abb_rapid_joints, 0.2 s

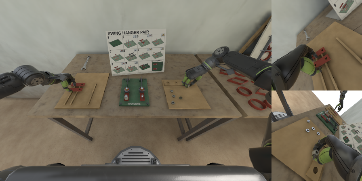R joints 93 52 -103 59 134 -85 -98, 512 -348 26, 1 0 -100, -17 99 -1, 14, tips 15 32 124, 23 59 125, 6 62 125, -10 40 60, -21 40 54. L joints 112 81 -119 110 67 -48 38, 483 400 36, 3 0 -100, -100 0 -3, 21, tips 15 -21 125, 15 -72 125, 6 -43 74, -10 -40 66, -21 -39 60. Torso joints 329. Base. Head 0 50. Camera 99 0 463, 64 0 -77, 0 -100 0
T_ROB_R: MoveAbsJ [92.9,52.2,-103.2,58.8,134.0,-85.0,-98.4], vmax, fine, tool0;
T_ROB_R: g_MoveTo 13.7;
T_ROB_R: Set_thumb [15.0,31.7,123.9];
T_ROB_R: Set_index [23.5,58.5,125.0];
T_ROB_R: Set_middle [6.2,62.1,125.5];
T_ROB_R: Set_ring [-9.6,39.9,59.8];
T_ROB_R: Set_little [-21.2,39.6,54.4];
T_ROB_L: MoveAbsJ [111.7,81.3,-119.3,109.6,67.5,-48.3,37.6], vmax, fine, tool0;
T_ROB_L: g_MoveTo 21.1;
T_ROB_L: Set_thumb [14.7,-21.4,124.6];
T_ROB_L: Set_index [15.2,-71.8,125.2];
T_ROB_L: Set_middle [5.9,-43.2,74.0];
T_ROB_L: Set_ring [-9.9,-39.9,66.2];
T_ROB_L: Set_little [-21.4,-38.9,59.7];
Set_torso [328.6];
Set_base [0.0,0.0,0.0];
Set_head [0.0,49.9];

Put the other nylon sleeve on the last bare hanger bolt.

T_ROB_R: MoveAbsJ [93.7,52.4,-102.8,58.8,133.8,-85.9,-97.9], vmax, fine, tool0;
T_ROB_R: g_MoveTo 0.0;
T_ROB_R: Set_thumb [15.2,39.4,122.0];
T_ROB_R: Set_index [22.9,55.2,124.0];
T_ROB_R: Set_middle [6.2,57.0,123.5];
T_ROB_R: Set_ring [-9.6,40.9,56.8];
T_ROB_R: Set_little [-21.2,40.6,52.4];
T_ROB_L: g_MoveTo 20.9;
T_ROB_L: Set_thumb [14.5,-21.2,124.1];
T_ROB_L: Set_index [14.9,-72.0,125.2];
T_ROB_L: Set_middle [5.8,-43.1,74.1];
T_ROB_L: Set_ring [-9.9,-39.9,66.3];
T_ROB_L: Set_little [-21.2,-39.0,59.8];
Set_base [-0.1,0.1,0.0];
